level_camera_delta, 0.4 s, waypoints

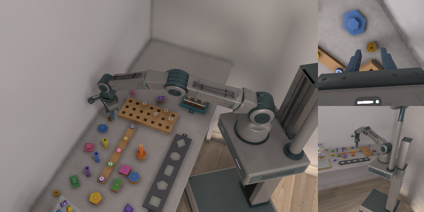R -184 1367 1124, 1 100 0, -53 0 85, 44. Base. Camera 1413, 4 75 66, 100 -5 0

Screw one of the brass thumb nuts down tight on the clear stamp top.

R499532502 B500500500
